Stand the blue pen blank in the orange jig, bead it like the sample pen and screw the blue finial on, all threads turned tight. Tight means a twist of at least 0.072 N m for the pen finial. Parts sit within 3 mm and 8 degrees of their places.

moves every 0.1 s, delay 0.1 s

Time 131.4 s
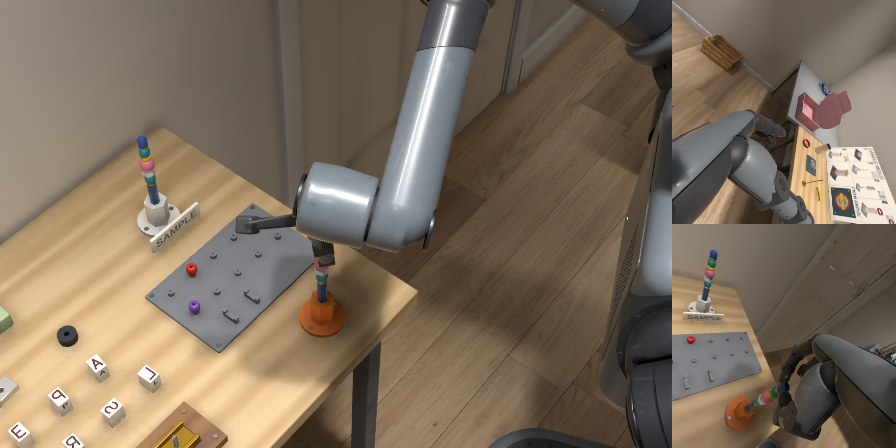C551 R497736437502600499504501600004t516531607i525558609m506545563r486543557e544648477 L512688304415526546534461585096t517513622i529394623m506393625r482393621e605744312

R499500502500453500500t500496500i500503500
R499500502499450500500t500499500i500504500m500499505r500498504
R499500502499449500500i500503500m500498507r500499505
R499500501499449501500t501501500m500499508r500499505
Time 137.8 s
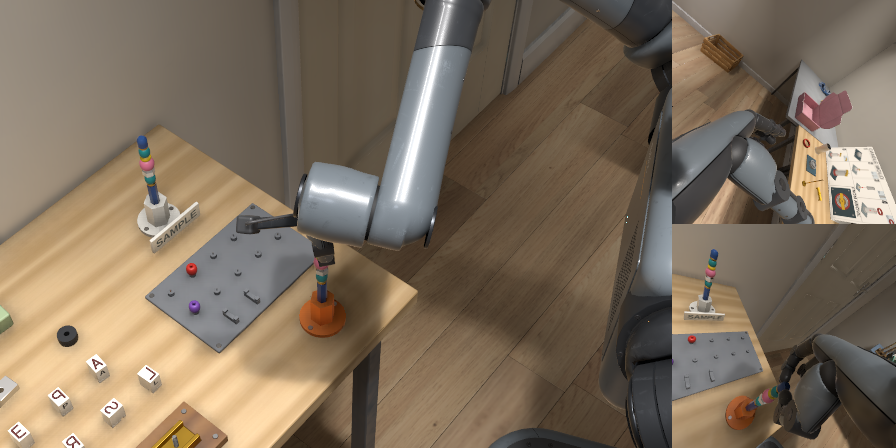C551 R497736437501600499504501600001t516533607i525557608m506545564r487542557e542652480 L512688304415526546534461585096t517513622i529394623m506393625r482393621e605744312

hold
hold
hold
R500499500t502504499i500496498e502495496
Rt500501500i500499500e503492494
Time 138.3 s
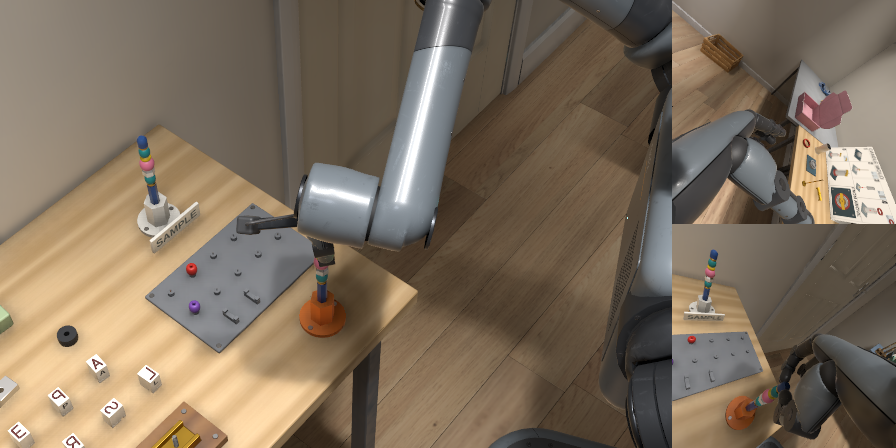C551 R497736437501600499504501600001t516533607i525557608m506545564r487542557e542652480 L512688304415526546534461585096t517513622i529394623m506393625r482393621e605744312

Rt500499500i500501500
R500499500500497500500t500498500i500502500e503495498
R499500501500479500500t500498500i500502500e508490505
R499500502500460500500t500497500i500503500
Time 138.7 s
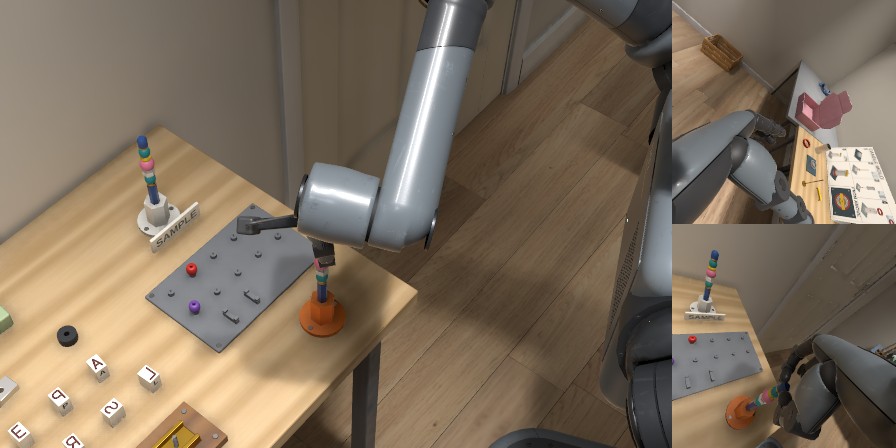C551 R497736436501600499503501600003t516532607i525558609m506545564r487542557e543649478 L512688304415526546534461585096t517513622i529394623m506393625r482393621e605744312

R500500502500451500500t500497500i500503500
R500500502500449500500i500504500m500499504r500499504
R498500501500449500500t501499500m500500506r500499505
R498500501499449500500m500500506r500499505
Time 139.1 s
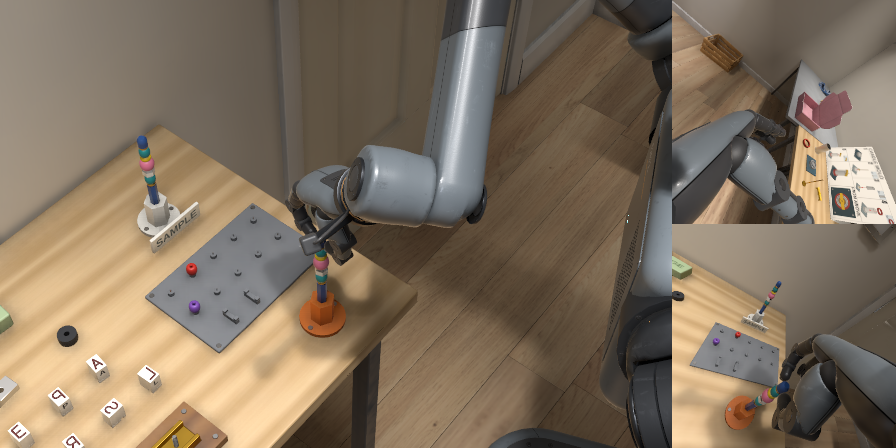C551 R497736437502600500441501581008t516529607i525562609m506544565r487542558e549646489 L512688304415526546534461585096t517513622i529394623m506393625r482393621e605744312

R498500500499449500500i500501500m500500506r500499505
R499500500499448501500m500500505r500499504e527510543
R499500500499448501500r500500503
R499500500499449500500m500500502
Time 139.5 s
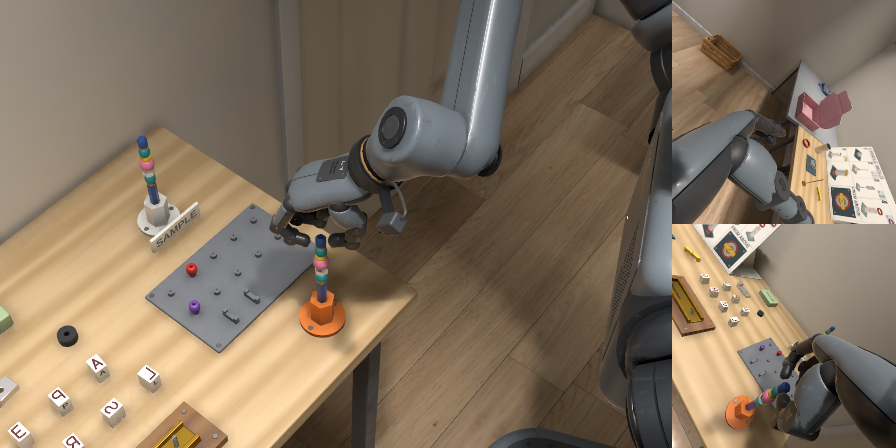C551 R496736437501600501402501518009t517528607i526564609m506544573r487540565e559649506 L512688304415526546534461585096t517513622i529394623m506393625r482393621e605744312

R498500500499453500500e520505519
R498500500499457500500
R499499499499462500500
R498498499499467501500
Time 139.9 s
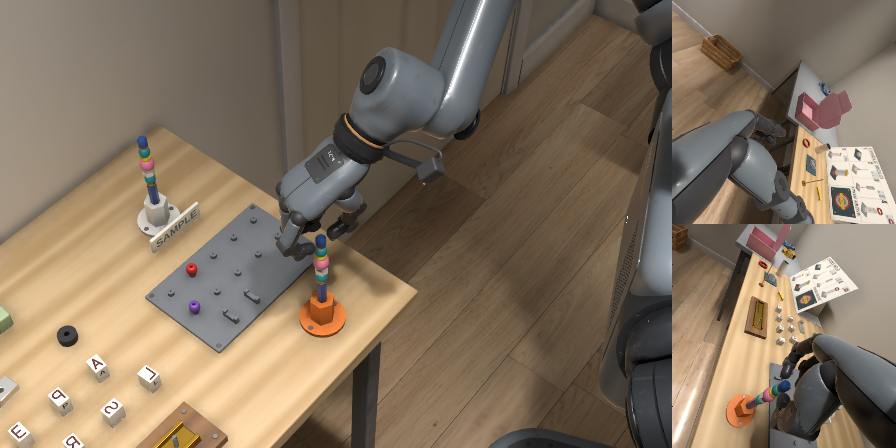C551 R496736437501600501410501457009t517528607i526564609m506544575r487540566e567651515 L512688304415526546534461585096t517513622i529394623m506393625r482393621e605744312

R498499499500471501500e496505501
R499500499500471500500e491527513
R500501499500467499500e486549521
R500500499500462500500e482555516
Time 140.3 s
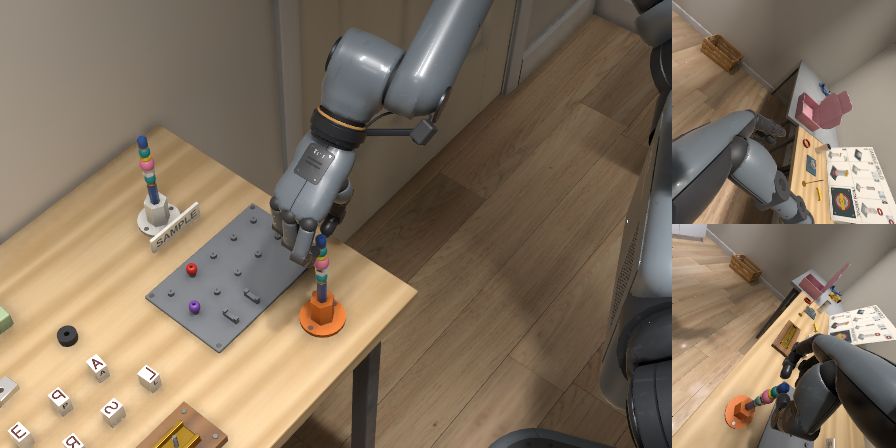C551 R495736436499600500444500417009t517528607i526564609m506544575r487540566e566654516 L512688304415526546534460585096t517513622i529394623m506393625r482393621e605744312

R500500499500458500500
R501500498500453500500
R501500497500449499500
R501500498500448499500e466522472
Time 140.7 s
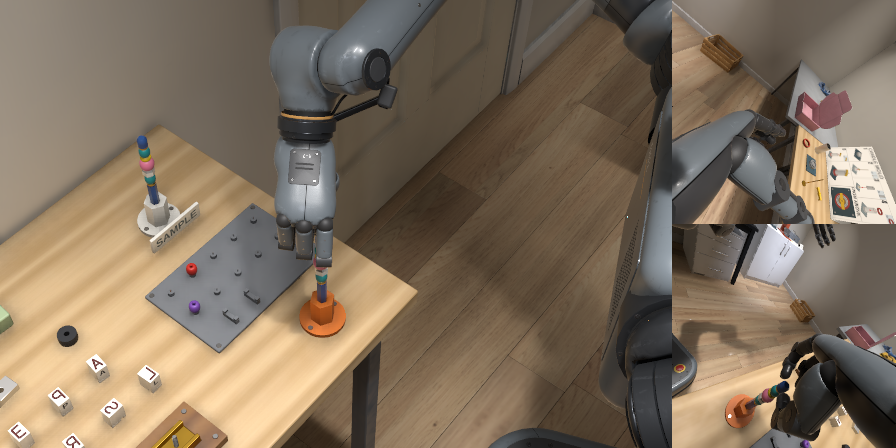C551 R495736436499600499502499400009t517528607i526564609m506544575r487540566e557673519 L512688304415526546534461585096t517513622i529394623m506393625r482393621e605744312

R501501499501449500500
R502500499501449500500e470510463
R502501499501458500500
R501500500502478500500
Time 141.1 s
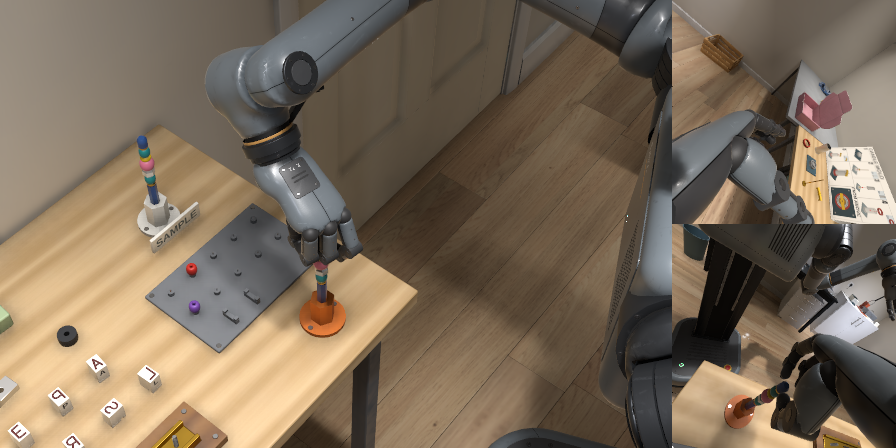C551 R496736435499600497570499428009t517528607i526564609m506544575r487540566e544681506 L512688304415526546534461585096t517513622i529394623m506393625r482393621e605744312

R500500501502493500500
hold
hold
R500500501501503500500t500505500i499495500
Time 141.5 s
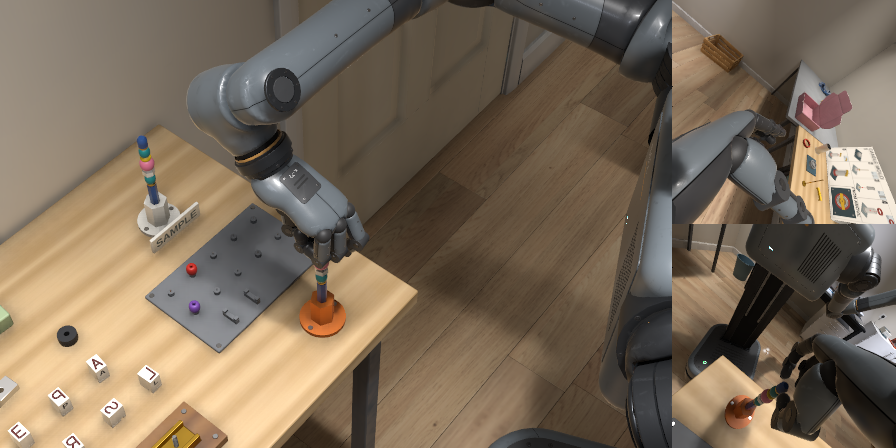C551 R496736435500600498583499444009t517528607i526564609m506544575r487540566e540682501 L512688304415526546534461585096t517513622i529394623m506393625r482393621e605744312

R499500502500504500500
R499500503500503500500i499495500
Ri499495500
Rt500497500i500499500
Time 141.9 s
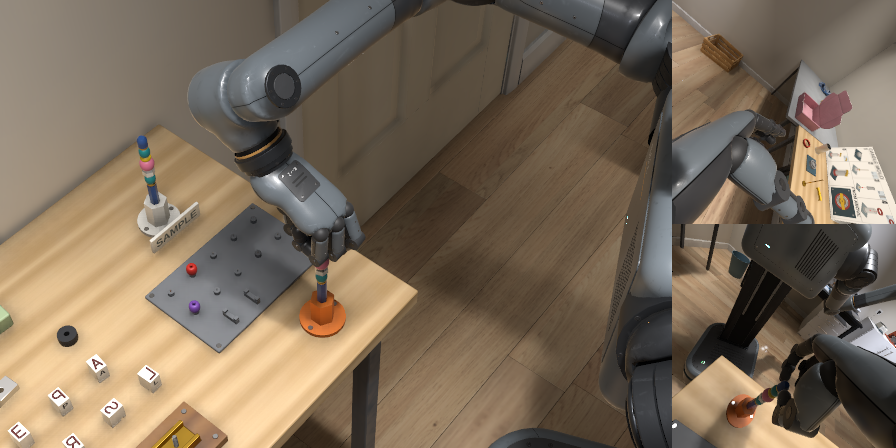C551 R495736435500600498581499441003t517533607i525559609m506544575r487540566e541682502 L512688304415526546534461585096t517513622i529394623m506393625r482393621e605744312

R500500499500503500500t501500499i500498498m500500499
R500501499500519500500t501504498i500496497m500500497r500500497e509495513
R500501499500536500500t501506497i500494496
R500500501500546500500m500500497r500500497e526489532
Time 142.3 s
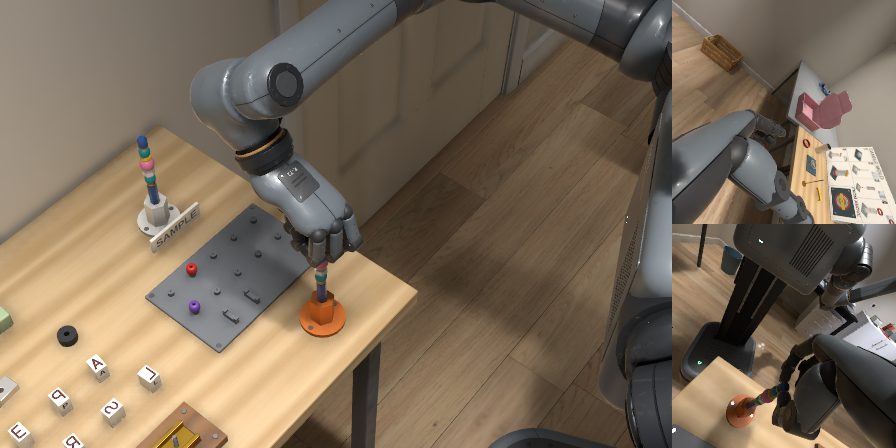C551 R495736435500600499573499432002t517532607i525557608m506544574r487540566e543681505 L512689304415526546534460585096t517513622i529394623m506393625r482393621e605744312

R499500502499550500500t501507498i499493497m500500497r500500497
R499500502499552500500m500500497r500500497e534479529
R499500501499551500500m500500497r500500497
R500500502500547501500m500500497r500500497
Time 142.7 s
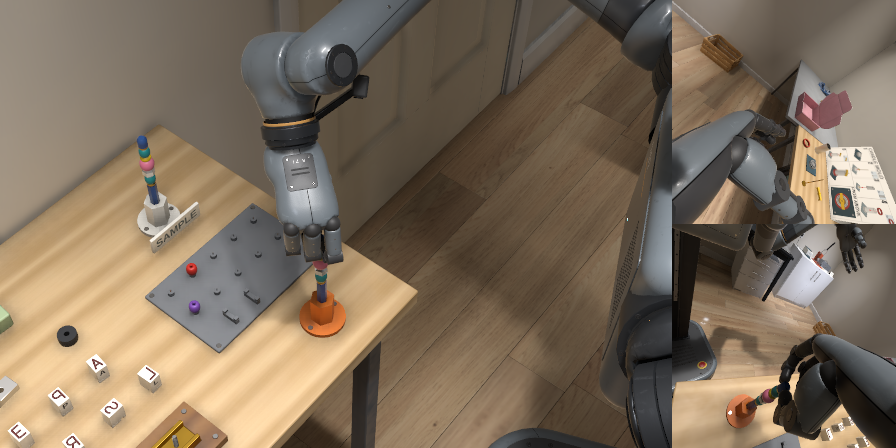C551 R495736436500600500511500401001t516533607i525557608m506544570r487540561e554675517 L512688304415526546534461585096t517513622i529394623m506393625r482393621e605744312

R500500502500542501500m500500497e524464504
R500500502499539501500m500500497r500501498
R500500502499536500500
R502501501499533500500m500501498r500501499
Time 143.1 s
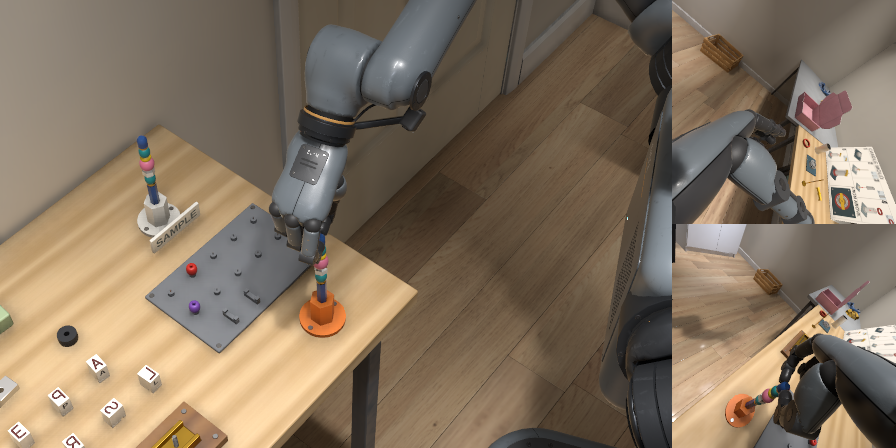C551 R495736436500600500449500414001t516533607i525557608m506544566r487541558e565661520 L512688304415526546534461585096t517513622i529394623m506393625r482393621e605744312

R502501501500534500500e503502503
R502500501500539500500r500501499
R501501501500544501500
R501501500500547501500
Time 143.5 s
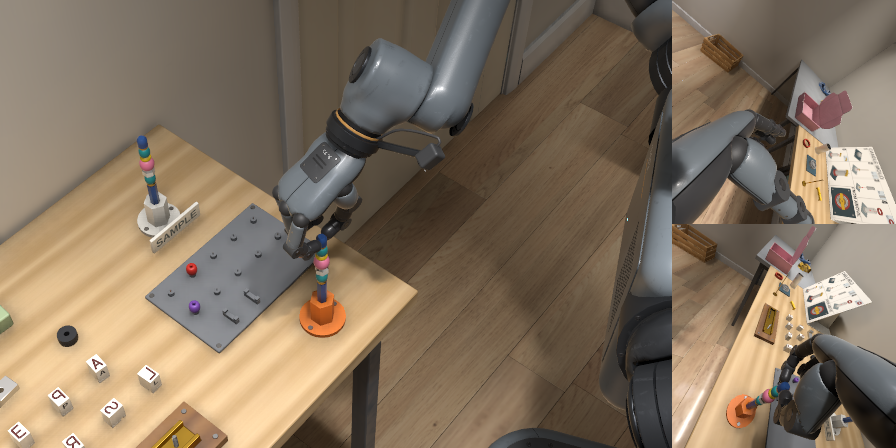C551 R496736437501600500413501451001t516533607i525557608m506545564r487542557e566659520 L512688304415526546534461585096t517513622i529394623m506393625r482393621e605744312

R501501500500550500500e475495478
R501500501501551500500
R502500501501551499500e470490463
R502500500501552499500
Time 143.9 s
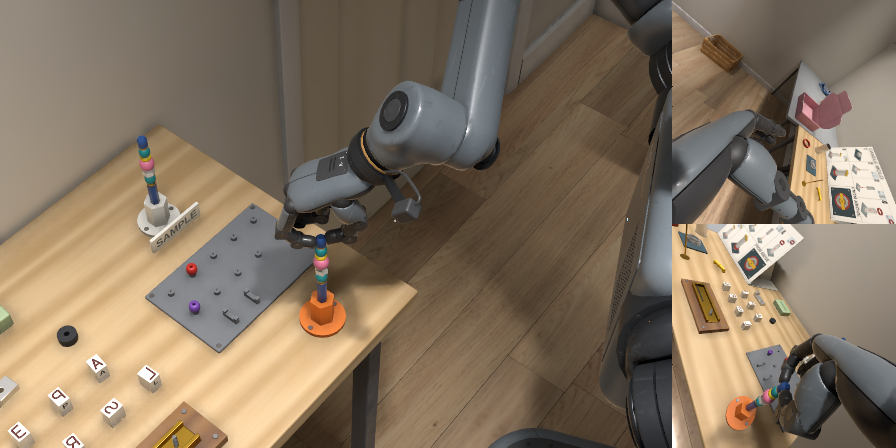C551 R496736437501600499402501520001t516533607i525556608m506545564r486542557e557659512 L512688304415526546534461585096t517513622i529394623m506393625r482393621e605744312

R503500500501552499500
R503500499501551499500e475499460
R503500499501551499500
R503501498501551499500e486491457
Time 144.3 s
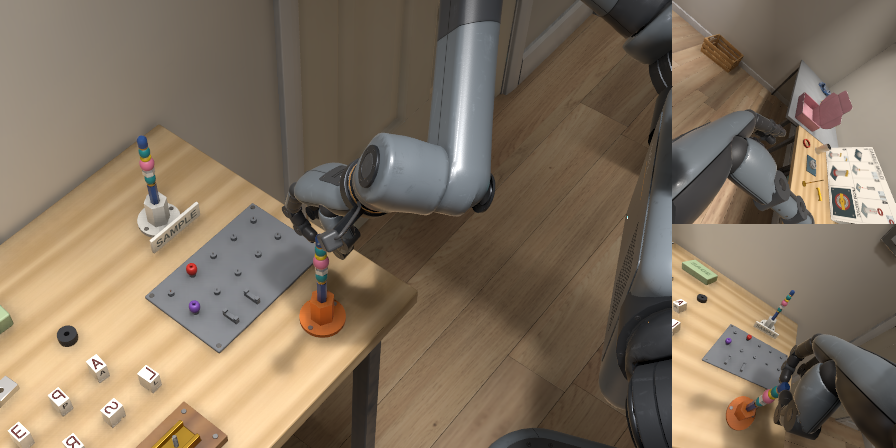C551 R497736437501600498443502582001t516533607i525556608m506545564r486542557e546657496 L512688304415526546534461585096t517513622i529394623m506393625r482393621e605744312

R503501498501548498500e495478452
R502500498501531499500e500481466
hold
Rt503505498i500495497m500500499
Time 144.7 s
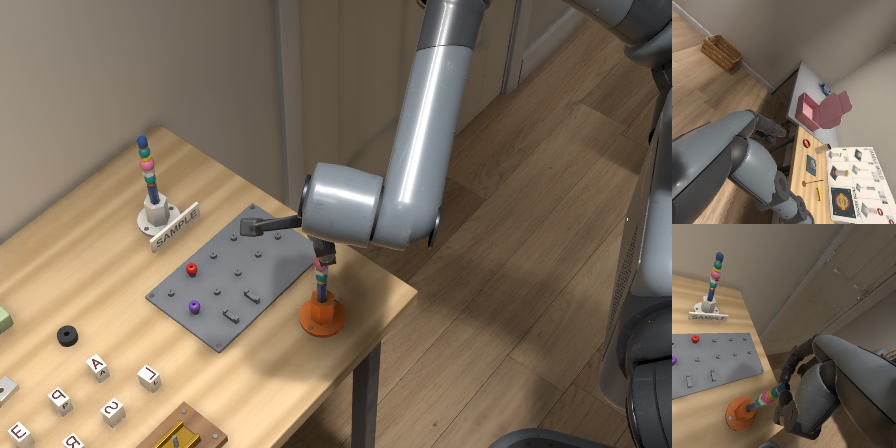C551 R497736437501600500503500600001t516533607i525556608m506545564r486542557e542651480 L512689304415526546534460585096t517513622i529394623m506393625r482393621e605744312

R501500501499500499500t503503499i500497498
Rt502502499i500498499m500500501
Rr500500501
hold
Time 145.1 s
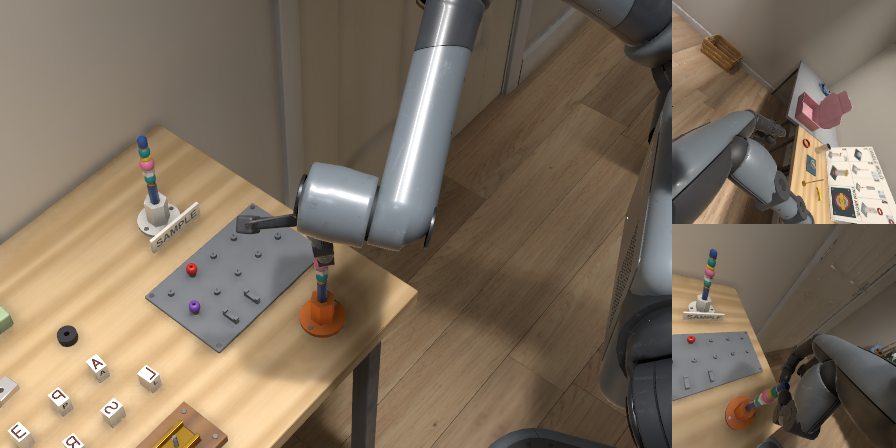C551 R497736437501600499504501600002t517533607i525557608m506545563r486542557e542651479 L512688304415526546534461585096t517513622i529394623m506393625r482393621e605744312

Rm500499501
Rt501502499r500500501
Rt500501500i500499500m500501500r500499500e502496496
R500499500t500499500i500501500m500501499r500500499
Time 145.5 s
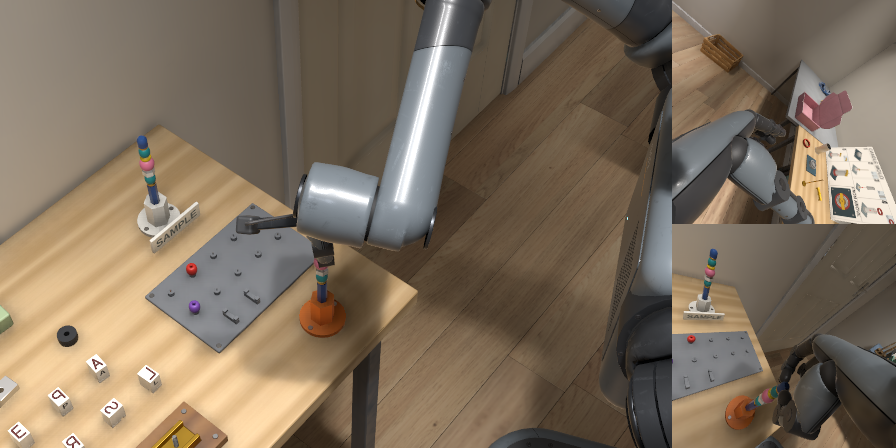C551 R498736437501600499504501600002t517532607i525557608m506544565r487542558e542651479 L512688304415526546534461585096t517513622i529394623m506393625r482393621e605744312

Rt500499500i500502500r500500499
R500499500500496500500t500498500i500502500e503494497
R499500501500479500500t500497500i500503500e509487503
R499500502500461501500t500496500i500504500
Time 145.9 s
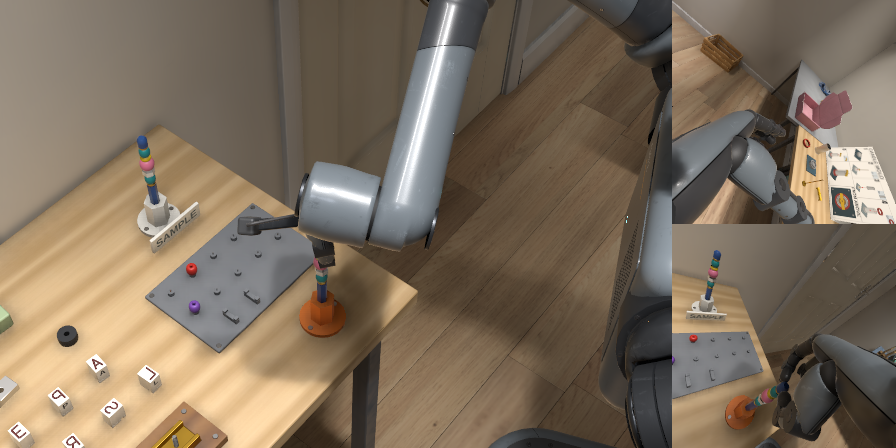C551 R497736437502600499502501600005t517531607i525559609m506545564r487542557e543649478 L512688304415526546534461585096t517513622i529394623m506393625r482393621e605744312

R499500502500451501500t500498500i500504500m500499504r500499504
R499500502500449500500i500503500m500500506r500498506
R499500501500449500500m500500506r500498506
R498500501499449500500m500500505r500499505
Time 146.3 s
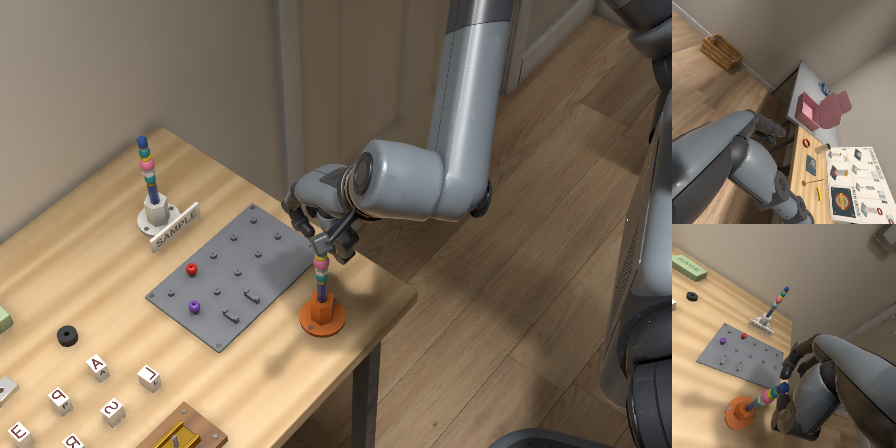C551 R497736437502600500433501575010t517528607i525563609m506545569r487540562e549645488 L512688304415526546534461585096t517513622i529394623m506393625r482393621e605744312

R498500500499449500500m500499504r500500504
R499500500499449501500m500499503e526511543
R499501500499448501500
R499500500499449500500m500500501
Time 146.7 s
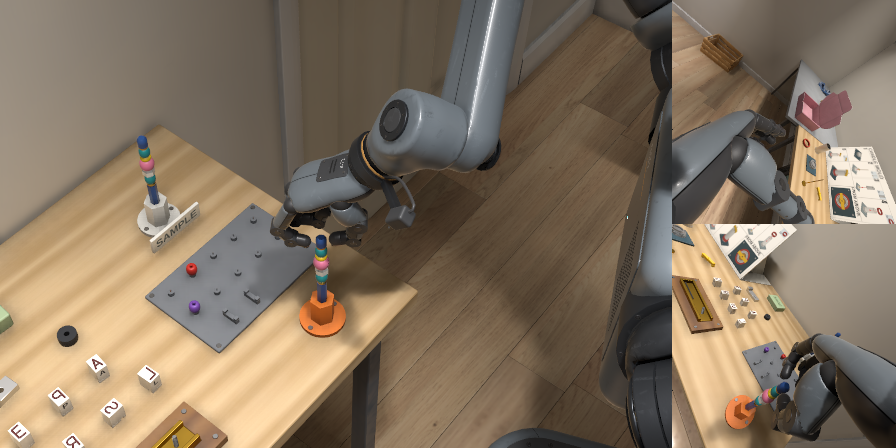C551 R496736437501600501400501509009t517528607i525564609m506544574r487540566e559648506 L512688304415526546534461585096t517513622i529394623m506393625r482393621e605744312

R498500500499453500500m500500501e520504519
R498500500499457500500
R498499499499462500500
R498498499499468501500
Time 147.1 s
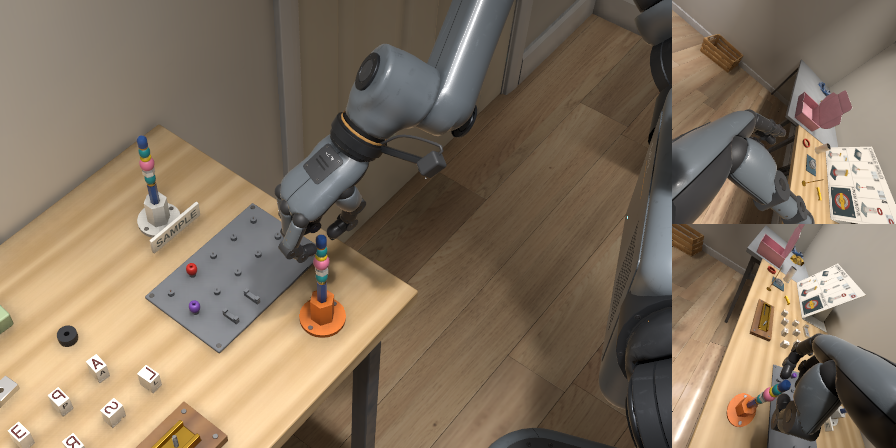C551 R496736437501600501417501444009t517528607i525564609m506544575r487540566e567650515 L512688304415526546534461585096t517513622i529394623m506393625r482393621e605744312

R498499499500471501500e496504501
R499500499500472500500e492526513
R500501499500468500500e487548521
R500500500500463500500e483556518
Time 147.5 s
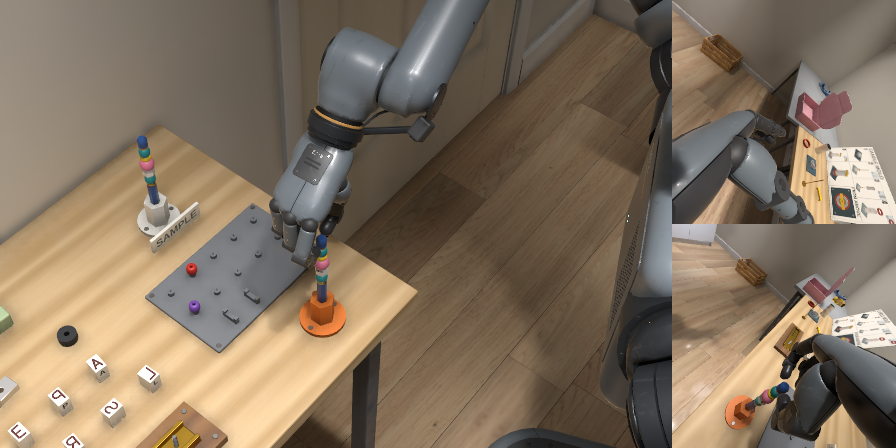C551 R495736436500600500448500415009t517528607i525564609m506544575r487540566e566653516 L512689304415526546534460585096t517513622i529394623m506393625r482393621e605744312

R500500500500458500500
R501500498500453499500
R501500497500450499500
R501500497501449500500e466523473
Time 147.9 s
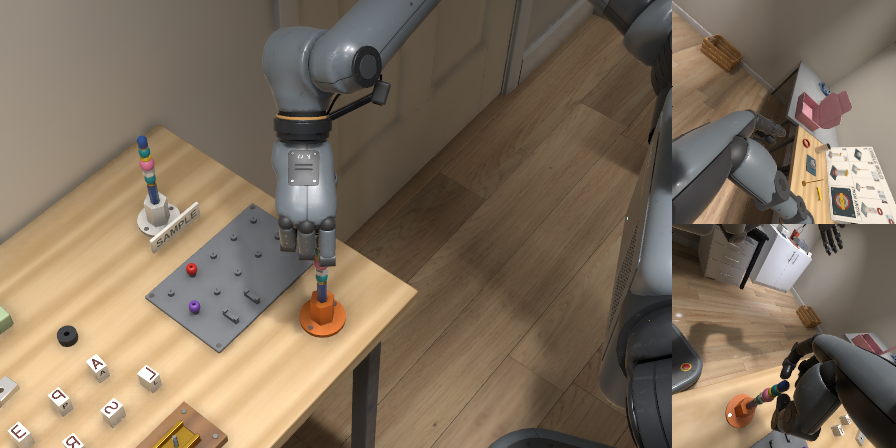C551 R495736436499600499509499400009t517528607i525564609m506544575r487540566e557673519 L512688304415526546534461585096t517513622i529394623m506393625r482393621e605744312

R501500498501448500500e468514467
R502500499501448500500
R502501499501456499500
R501501500501476500500
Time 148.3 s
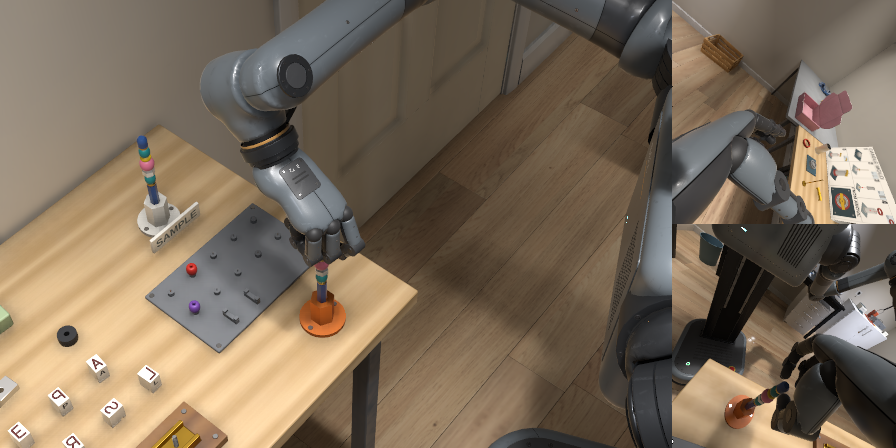C551 R496736435499600497574499433009t517528607i525564609m506544575r487540566e544681506 L512688304415526546534461585096t517513622i529394623m506393625r482393621e605744312

hold
R500500501502499500500
Re499494496
hold
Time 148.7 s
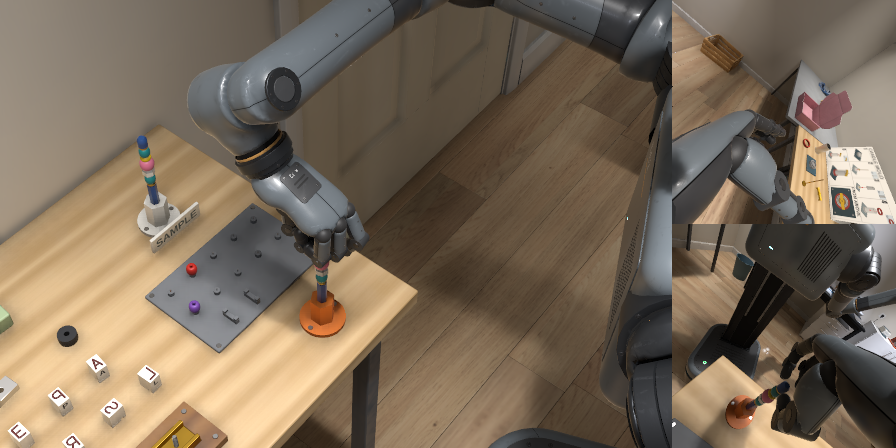C551 R496736435500600498583499444009t517528607i525564609m506544575r487540566e541682502 L512688304415526546534461585096t517513622i529394623m506393625r482393621e605744312

hold
hold
R501500502500502500500t501504500i500496500
R500500503500504500500
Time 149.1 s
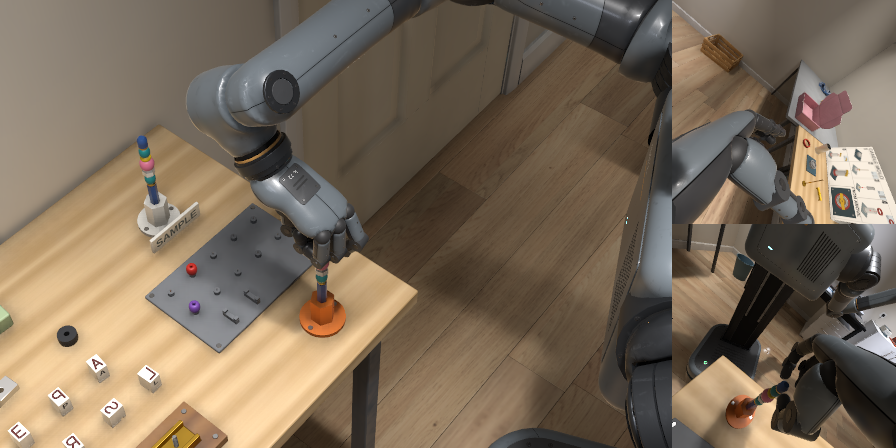C551 R496736435500600499582499443009t517528607i525564609m506544575r487540566e540681501 L512688304415526546534461585096t517513622i529394623m506393625r482393621e605744311

Ri499495500
Rt500502500i500495500
Ri500495500
R500500500500503500500t500498500i500499500
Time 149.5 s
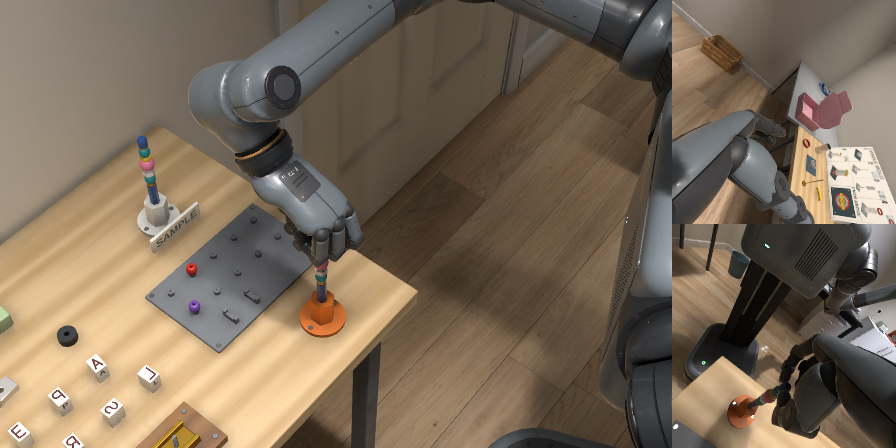C551 R496736436500600499580499441002t517532607i525558609m506544575r487540566e541681502 L512688304415526546534461585096t517513622i529394623m506393625r482393621e605744312

R500500499500519500500t501504498i500496497m500500499r500500499
R499501499500537500500t502511495i499490493m500500497r500500497
R499500501500547500500t503517492i499485490e527490533
R499500502499550501500t503517492i499485490m500500497r500500497
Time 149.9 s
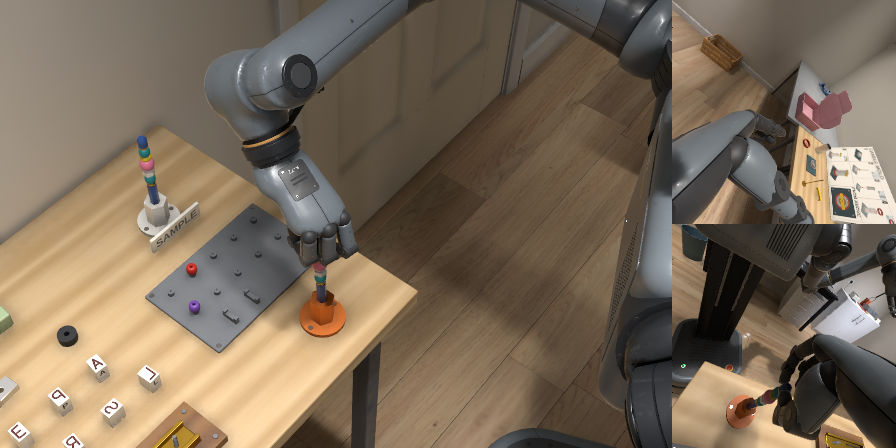C551 R495736435500600500554500416001t517533606i525556608m506544573r487540564e545680508 L512688304415526546534460585096t517513622i529394623m506393625r482393621e605744312

R499500502499551501500t504518491i499483489m500500497r500500497e534478529
R499500502500550500500m500500497r500500497
R499500502500546500500m500500497r500500497e528470513
R499500502500541501500m500500497r500500497e524465504
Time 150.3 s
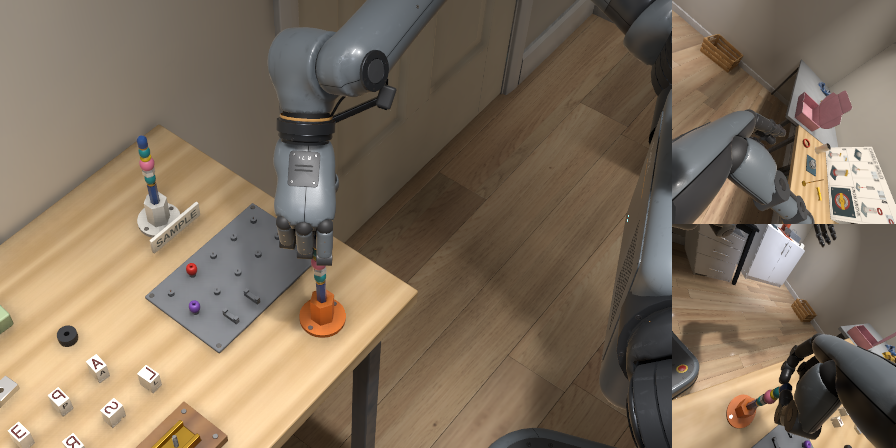C551 R495736436500600500484500401000t516534607i525556608m506544569r487540561e558672519 L512688304415526546534461585096t517513622i529394623m506393625r482393621e605744312

R500500503500538501500e520462497
R500500503500536501500m500500497r500501498
R501500502500534500500
R501500502500534500500e504503504
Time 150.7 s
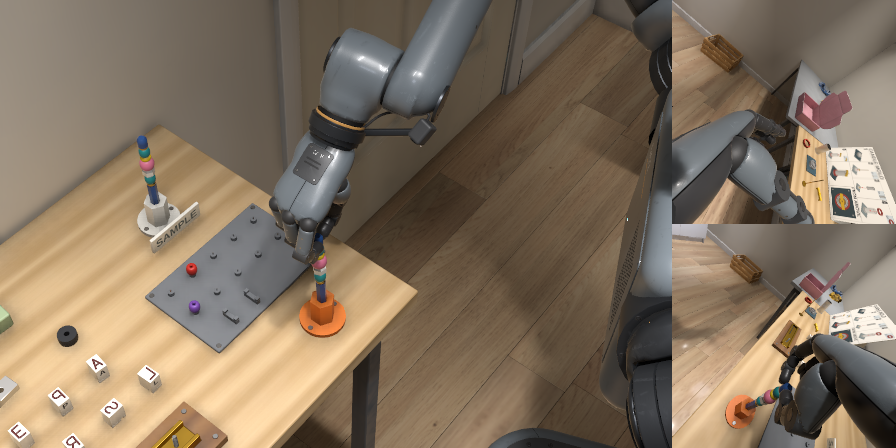C551 R495736436500600500440500420000t516534607i525556609m506544566r487541558e566658519 L512688304415526546534460585096t517513622i529394623m506393625r482393621e605744312

R501500502500538500500m500501498r500501499
R501500502500543501500
R501500501500547501500
R502500500500550500500e475495478
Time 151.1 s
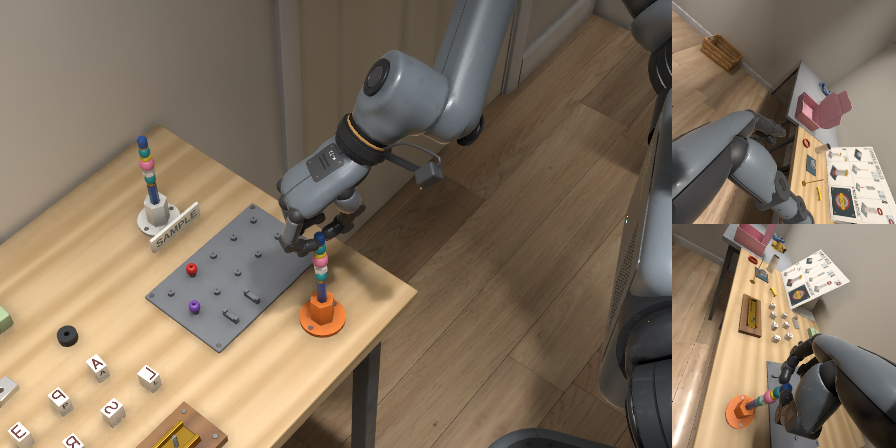C551 R496736437500600500404500472000t515534607i525556609m506545563r487542557e565660519 L512688304415526546534461585096t517513622i529394623m506393625r482393621e605744312

R502500501500551499500
R502500501501551499500e470489463
R502500501501551499500
R503500500501551499500e473494458
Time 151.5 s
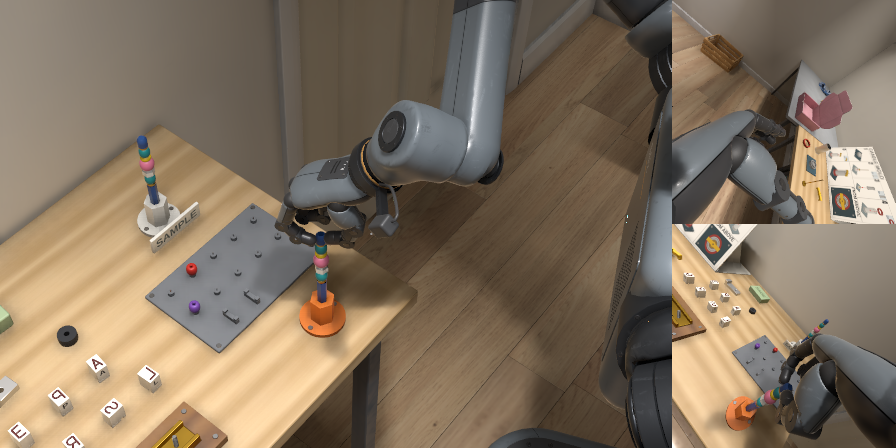C551 R496736437501600499411501545000t515534607i525556609m506545563r487542557e554657508 L512688304415526546534461585096t517513622i529394623m506393625r482393621e605744312

R503500500501551499500
R503500499501551499500
R503500498500551499500e485493459
R503500498500549499500t508518491i499482488r500501500e495477453
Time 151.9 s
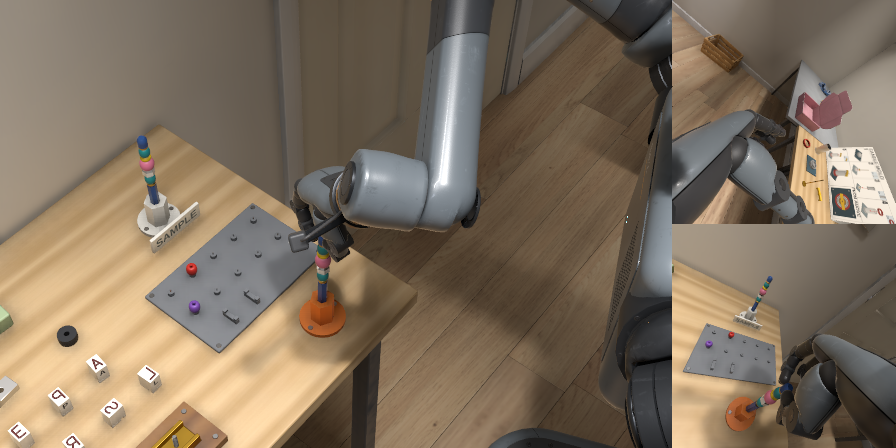C551 R497736437501600499466501594000t514534606i525556609m506545563r487542557e544657492 L512688304415526546534461585096t517513622i529394623m506393625r482393621e605744312

R503500499500532499500e501480465
R502499499500512499500
hold
hold
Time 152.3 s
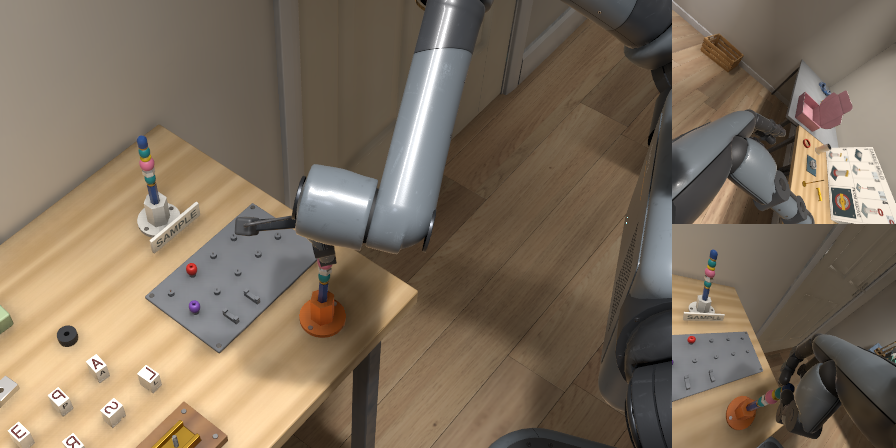C551 R497736436501600499505500600000t514535607i525554609m506545563r486543557e543651479 L512689304415526546534460585096t517513622i529394623m506393625r482393621e605744312

hold
Rt507514493i499487491e502496499
R501499500t503505498i500495497
Rt500499500i500501500
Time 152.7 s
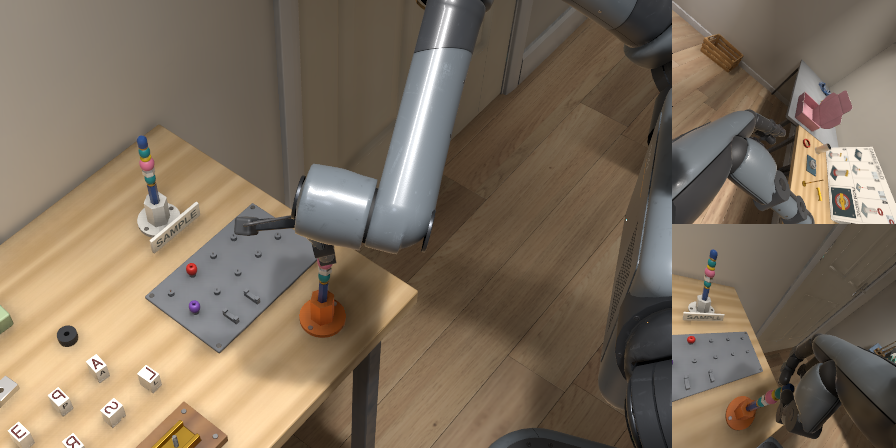C551 R497736436501600500504500600000t515535607i525554609m506545563r486543557e543650478 L512688304415526546534460585096t517513622i529394623m506393625r482393621e605744312

R501499501499497500500e503495500
R501499502499486500500t499498500i500502500e508489502
R501500502500476500500t499497500i500503500
R501500501500481500500t500495500i501507500m500500501r500500501
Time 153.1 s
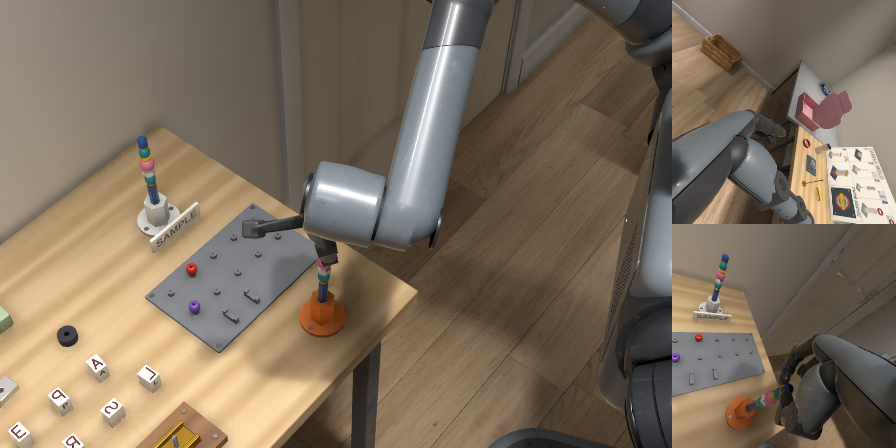C551 R497736437501600499492501600001t514532607i525556609m506545563r486543557e544647477 L512689304415526546534460585096t517513622i529394623m506393625r482393621e605744312

Rt502492500i501511500m500499505r500499505
Rt503495500i501507500m500500506r500499505
R500500500500499500500t502499500m500500506r500499505
Rm500500506r500499505
